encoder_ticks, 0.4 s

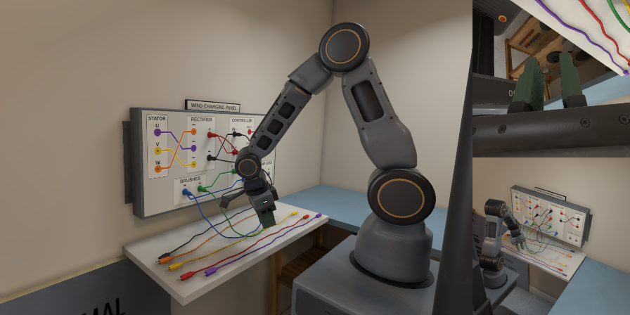R joints -17 17 129 -25 49 -19, 369 30 92, -10 -36 -93, 82 -55 13, 21. Torso joints 503. Base. Camera -62 615 378, 69 -71 -15, -72 -70 3
1858,2241,3521,1762,2600,1833,21,503,0,0,2048

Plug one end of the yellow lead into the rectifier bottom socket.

1954,2220,3537,1836,2570,1877,21,503,0,0,2048
